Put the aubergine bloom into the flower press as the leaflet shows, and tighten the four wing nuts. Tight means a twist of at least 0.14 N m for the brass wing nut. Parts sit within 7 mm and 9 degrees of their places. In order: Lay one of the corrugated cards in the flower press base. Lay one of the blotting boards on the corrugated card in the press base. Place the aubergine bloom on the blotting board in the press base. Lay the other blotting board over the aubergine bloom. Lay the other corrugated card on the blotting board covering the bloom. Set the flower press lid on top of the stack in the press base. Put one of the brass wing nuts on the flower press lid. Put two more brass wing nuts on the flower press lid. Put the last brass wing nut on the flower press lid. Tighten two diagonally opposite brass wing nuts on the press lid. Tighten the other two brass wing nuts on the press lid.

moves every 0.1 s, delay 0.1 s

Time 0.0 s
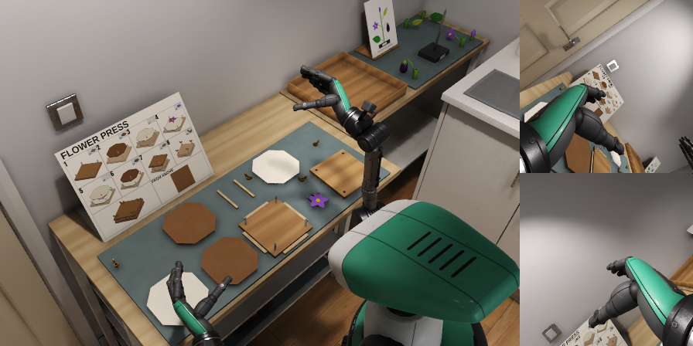C545 R527681505402500522520466592096t515488623i521606624m504606625r487607622l472604602e582775473 L467730399530485594595502470096t515512623i521394624m504394625r487393622l472396602e526793303

hold
R501496499e492498497 L501496500e499496498
R502488499e480492490 L501487499e498486494
R503479499500500501500e472483484 L502478499500500501500e498475491
R503474499e472477482 L501474499e498469490
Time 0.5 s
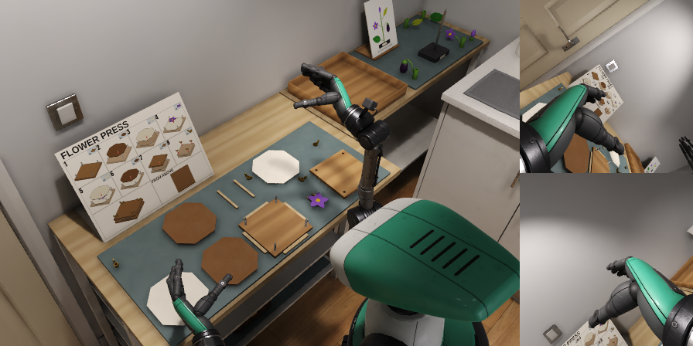C545 R527676505402499521520466592096t515488623i521606624m504606625r487607622l472604602e575771470 L467725398530485594595503470096t515512623i521394624m504394625r487393622l472396602e525788301

R501475500e474476481 L501476500e498470491
R498480501e478478480 L499480500e500472492
R497489502500500499500e480485479 L498489501500500499500e502478492
R497497501e484493483 Le501488494
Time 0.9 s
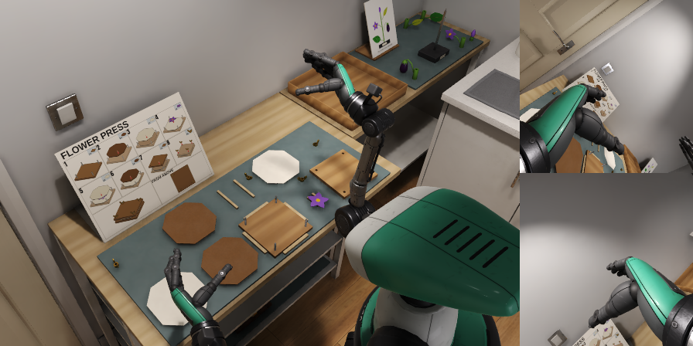C545 R527668505402499521520466592096t515488623i521606624m504606625r487607622l472604602e566762463 L468716398530485594595503470096t515512623i521394624m504394625r487393622l472396602e525777298

Re490499492 L499502501
R499501500
L500499500
hold
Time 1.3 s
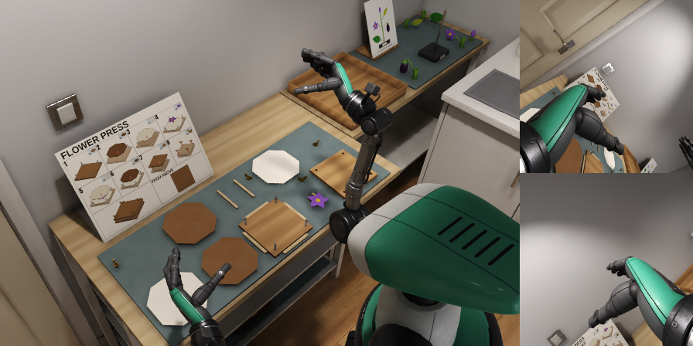C545 R527669505402500521520466592096t515488623i521606624m504606625r487607622l472604602e564762460 L467717399530485594595502470096t515512623i521394624m504394625r487393622l472396602e525776297

hold
B502500494
R500499500 B507499480
B513498462
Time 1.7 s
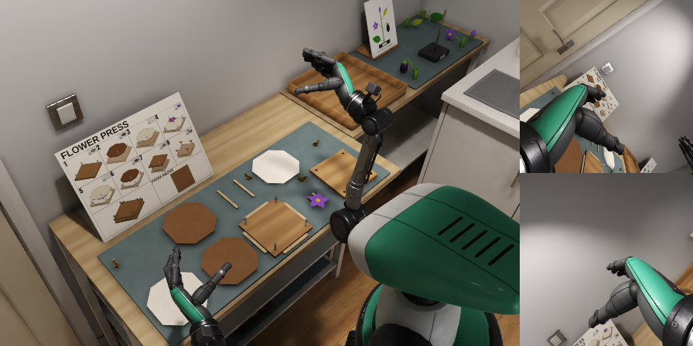C545 R529668506403499523522466591096t515488623i521606624m504606625r487607622l472604602e565762461 L468717401532484594595503468096t515512623i521394624m504394625r487393622l472396602e522776299

B519497447
B523496436
B525496429
B525496426
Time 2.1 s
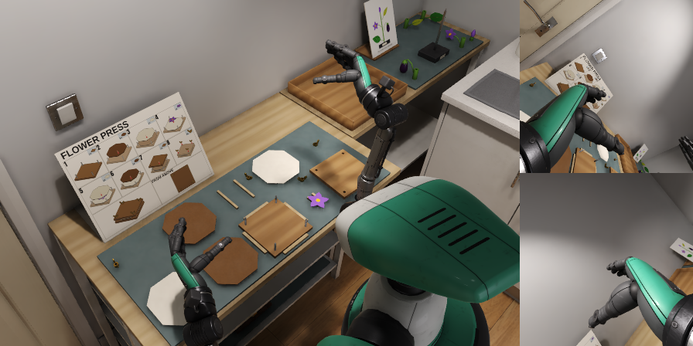C545 R546668519408500539537466586096t515488623i521606624m504606625r487607622l472604602e574762468 L468717425547485587588502453096t515512623i521394624m504394625r487393622l472396602e505776315

B525496428
B523496434
B519497444
B514498459
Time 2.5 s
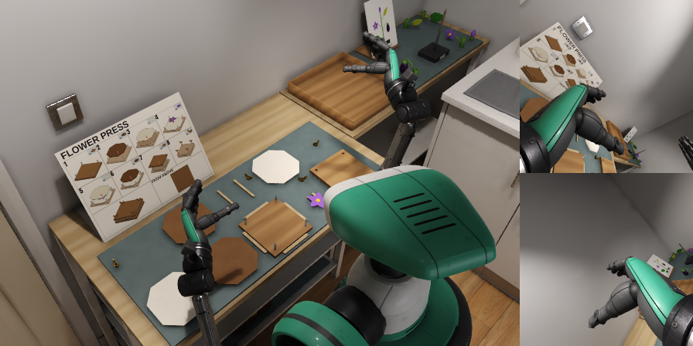C545 R568668529417500556552466578096t515488623i521606624m504606625r487607622l472604602e586762473 L474717452562485577578502437096t515512623i521394624m504394625r487393622l472396602e490776336

B508499476
hold
hold
hold
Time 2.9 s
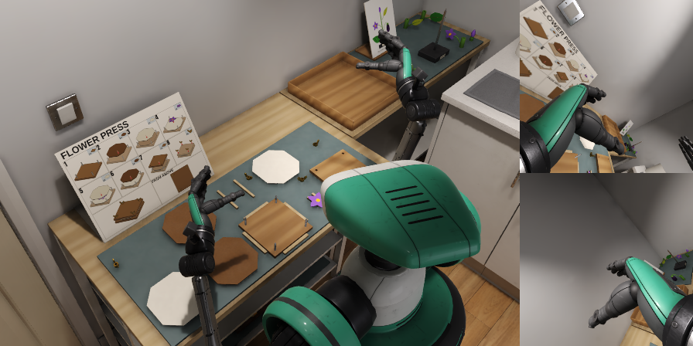C545 R574668530419500559556466576096t515488623i521606624m504606625r487607622l472604602e589762474 L476717457566485574575503434096t515512623i521394624m504394625r487393622l472396602e487776341

hold
R500501501499500500500
R500500501
hold
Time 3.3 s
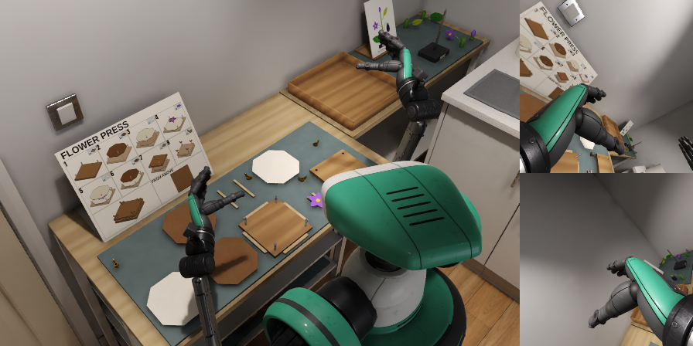C545 R574668530419500559556466576096t515488623i521606624m504606625r487607622l472604602e589762474 L476717457566485574575502434096t515512623i521394624m504394625r487393622l472396602e487776340

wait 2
R500500500
hold
Lt514491502i501494498m500497500
Lt545465498i502482491m500486497r499494498l499499499
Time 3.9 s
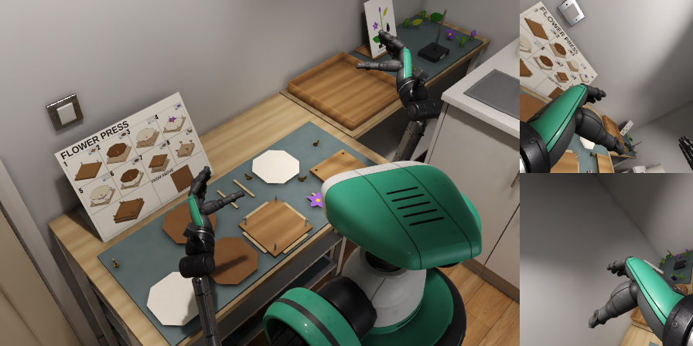C545 R574668530419500559556466576096t515488623i521606624m504606625r487607622l472604602e589762474 L476717457566485574575502434096t516512623i521394624m504394625r487393622l472396602e487776340

Lt559435481i504473484m500477494r498484493l497496498
Lt539415461i504470477m500466485r496470483l492489492
Lt499420454i503482484m500472484l490481483
Lt478449470m500480485r497481485l492488488
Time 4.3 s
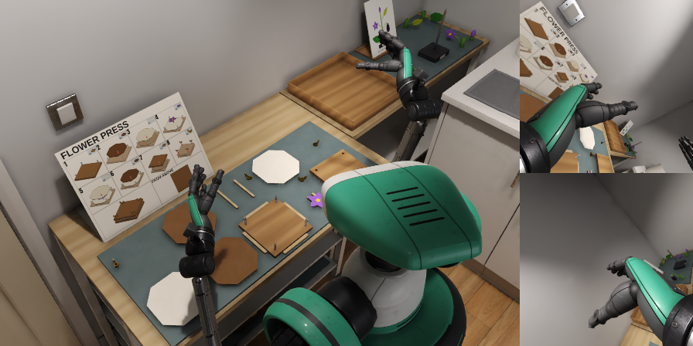C545 R574668530419500559556466576096t515488623i521606624m504606625r487607622l472604602e589762474 L476717457566485574575503434056t580433596i525363604m504361615r484369610l466389597e487776341

Li501496495m501491491r499491491l496494493
Lm501495495r499495494l498497496
Lt495497499
Rt514509502i501506498m500502500 Lm500499499
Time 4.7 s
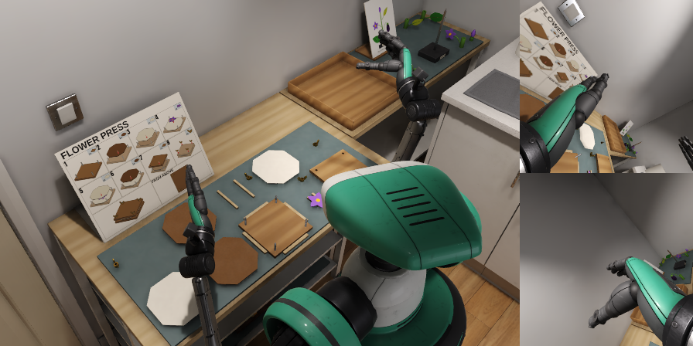C545 R574668530419500559556466576096t515488623i521606624m504606625r487607622l472604602e589762474 L476717457566485574575503434030t558398575i527357598m505347602r482356598l461381590e487776340

Rt545536498i502518491m500514497r499507498l499501499
Rt559565481i504527484m500523494r498516493l497504498 Ll499497496
Rt539584461i504530477m500534485r496530483l493511492 Lt500500499
Rt499579454i503518484m501528484l490519483
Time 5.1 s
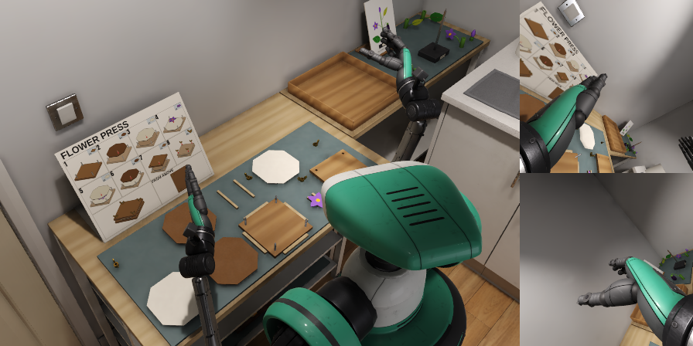C545 R574668530419500559556466576076t572536614i524628612m504626621r486619617l470605602e589762474 L476717457566485574575503434029t555396575i527357597m505346602r482355597l461380589e487776340

Rt479551469m501520484r497519485l492513488
Rt481525484i501504495m500510490r499508492
Rt492507496m500505495r499505494l498502497
Rt495503499l499502497
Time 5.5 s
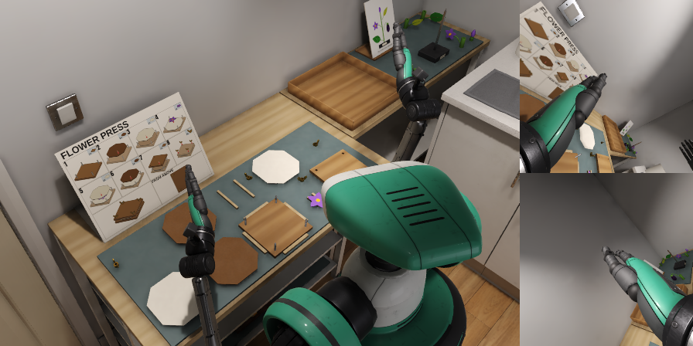C545 R574668530419500559556466576030t559602574i526642598m504652603r483643600l461621588e589762474 L476717457566485574575503434029t556396574i527357597m505346602r482355597l461380589e487776340

R497499500500499500500t497501501
R489498500499496501500t498501500
R476496499499492501500e497496503
R463494498498487501500e497494505
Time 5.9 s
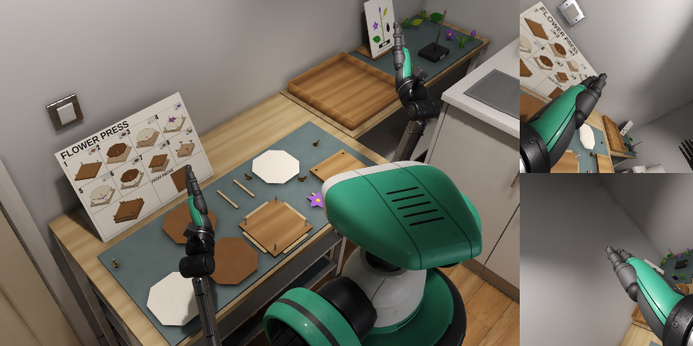C545 R571668530417500556553467578029t556604575i527643597m504653602r482645597l461620589e588761475 L476717457566485574575503434029t556396574i527357597m505346602r482355597l461380589e487776340

R449492495497483502500e495491507
R437492491495479502500e492488508
R426494485493476501500e491486509
R418497479491473499500e490484510
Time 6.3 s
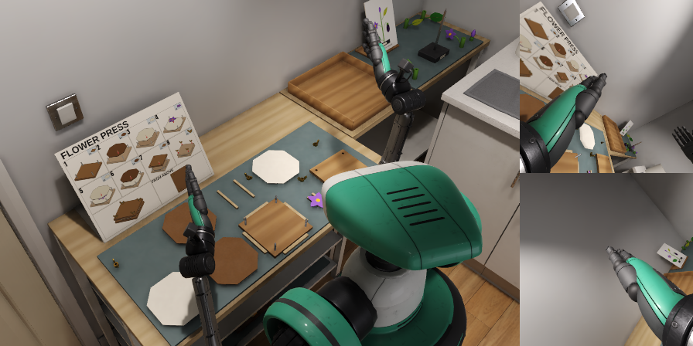C545 R548665526406500534533473590029t555604574i527643597m504653602r482645597l461620589e585757478 L476717457565485574575503434029t556396574i527357597m505346602r482355597l461380588e487776340

R411502472489472497500e490483510
R408509465486472495500e490481511
R408517459483473492500e490479511
R410527455481474489500e489478510
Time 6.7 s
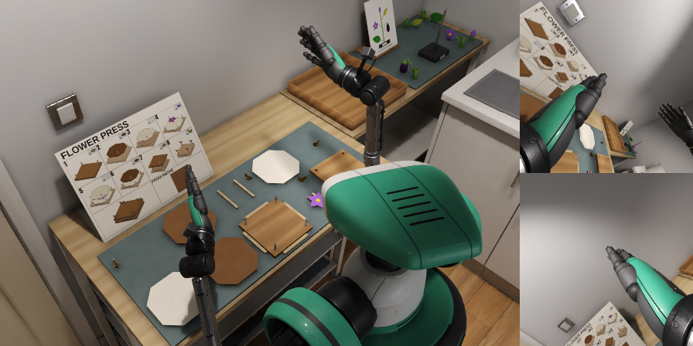C545 R512668513400508496495489599029t555604574i527643597m504653602r482645597l461620589e581749482 L476717457565485574575502434029t556396574i527357597m505346602r482355597l461380588e487777340

R416536454479477486500e490477509
R424545455478482483500e491477509
R434553458478486481500e493476509
R444560464478491479500e493478508
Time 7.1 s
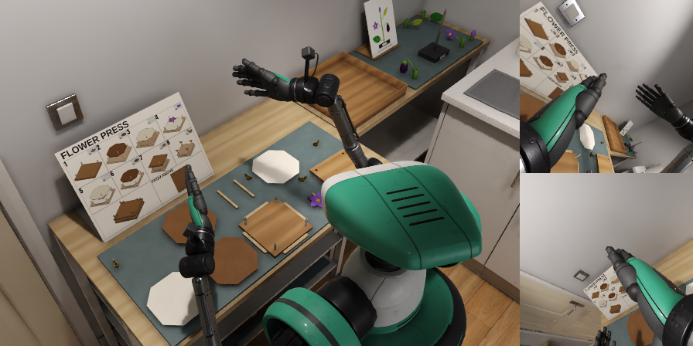C545 R480684493409521464468521592029t555604574i527643597m504653602r482645597l461620589e577740486 L476717457565485574575502434029t556396574i527357597m505346602r482355597l461379588e487776340

R455564472478496478500e494478507
R465566481480500477500e495479506
R475564489482503478500e497479505
R484561496484506479500e498481504
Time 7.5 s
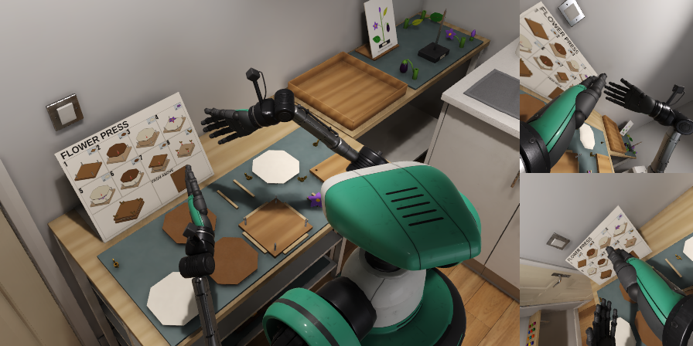C545 R463710483420534451476556579029t555604574i527643597m504653602r482645597l461620589e575732488 L476717457565485574575503434029t556396574i527357597m505346602r482355597l461379588e487777341

R492555502487509481500e498483504
R497548507489510483500e498486503
R500540509491509486500e499488503
R502530509493508489500e499489502
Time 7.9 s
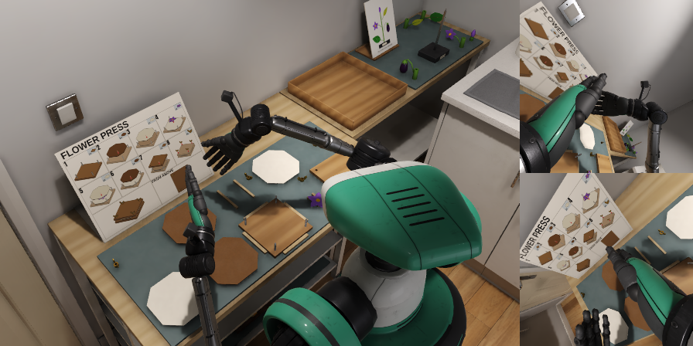C545 R460732484424545454501573568029t555604574i527643597m504653602r482645597l461620589e575726489 L476717457566485574575502434029t556396574i527357597m505346602r482355597l461379588e487776341

R503522507496507492500e499492501
R502513505498504495500e499495500
R501507503499502497500e499498500
hold
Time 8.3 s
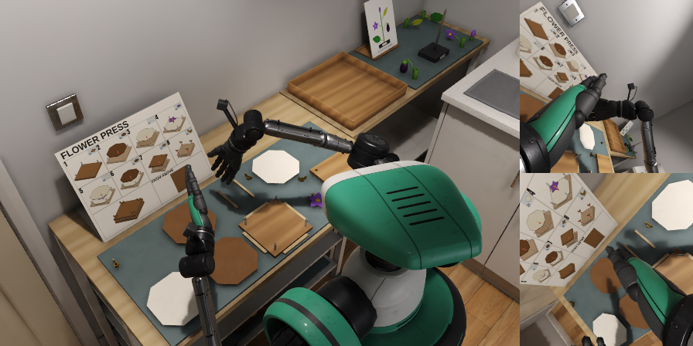C545 R461741487425550457514576564029t555604574i527643597m505653602r482645597l461620589e574724489 L476717457566485574575503434029t556396574i527357597m505346602r482355597l461379588e487776340

hold
hold
hold
hold
hold
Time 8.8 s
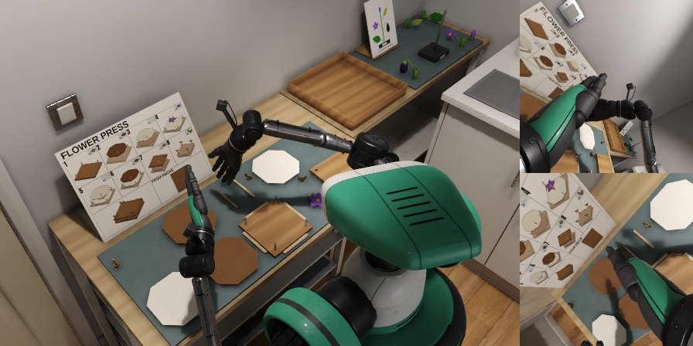C545 R461741487425550457515576563029t555604574i527643597m505653602r482645597l461620589e574724489 L476717457566485574575503434029t556396574i527357597m505346602r482355597l460379588e487776341

L499500500498500499500l500501500
L498501501497499499500
L496501501494498498500
L495502502491497496500l499496495
L492503503487497494500
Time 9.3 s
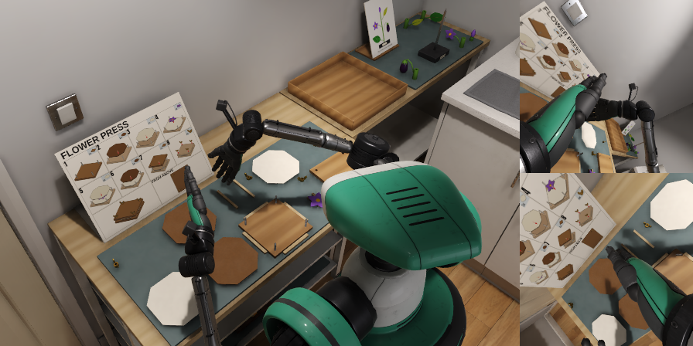C545 R461741487425550457515576563029t555604574i527643597m505653602r482645597l461620589e574724489 L475717457564487576576497435029t556396574i527357597m505346602r482355597l461382591e486776342

L490505505485496494500
L488506506483495493500
L488507507482495493500
L487507507482495493500
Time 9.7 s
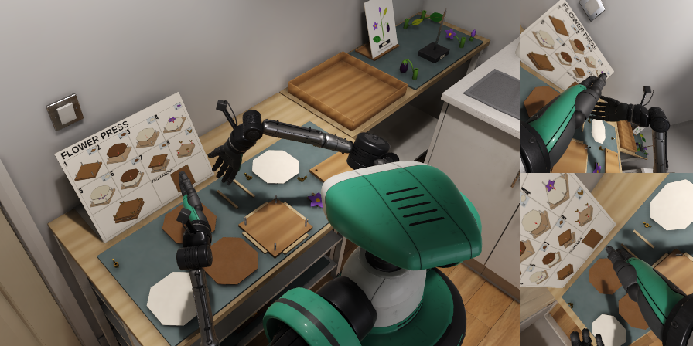C545 R461741487425550457515576563029t555604574i527643597m505653602r482645597l461620589e574724489 L470720459559498581578476443029t556396574i527357597m505346602r482355597l461380588e480773347

L487508508482495493500
R500499499 L486509509482495493500
L486510510482495493500
L485510510482495493500
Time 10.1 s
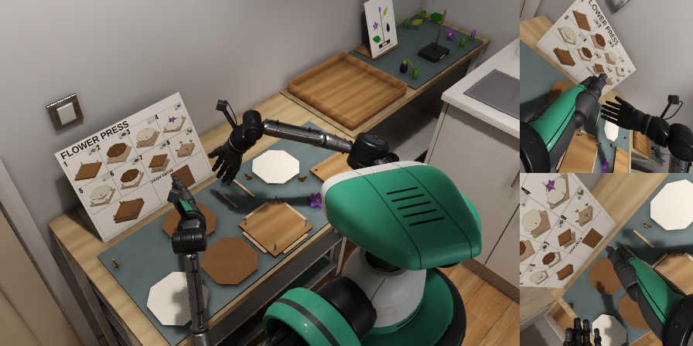C545 R461741487425550457515576563029t555604574i527643597m505653602r482645597l461620589e574724489 L465724463554513583578455457029t556396574i527357597m505346602r482355597l460379588e473767354

L485511511482495493500
L484512511482495493500
L484513511482495493500
L483514512482495493500
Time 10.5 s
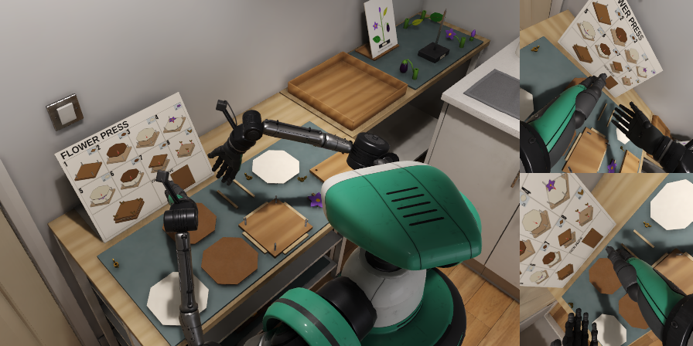C545 R461741487425550457515576563029t555604574i527643597m505653602r482645597l461620589e574724489 L458729467550528582575438476029t556396574i527357597m505346602r482355597l460379588e467760363

L483515512483495493500
R500501499 L484517512483495494500
R499503498 L485519511484496494500
R496508496501499499500 L489522510485496496500
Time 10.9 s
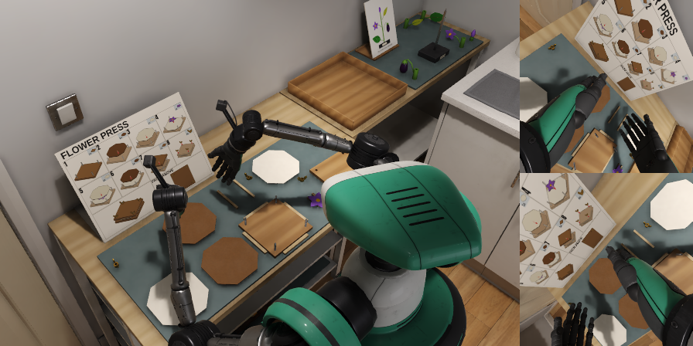C545 R461741487425550457515576563029t555604574i527643597m505653602r482645597l461620589e574724489 L451737472548543577569428497029t556396574i527357597m505346602r482355597l460379588e464752372

R493514494502499498500 L493525510488497498500
R490521490503500498500 L498528509491498500500
R489525488503501497500 L501529508493499501500
R489524488503500497500 L504526506495499503500
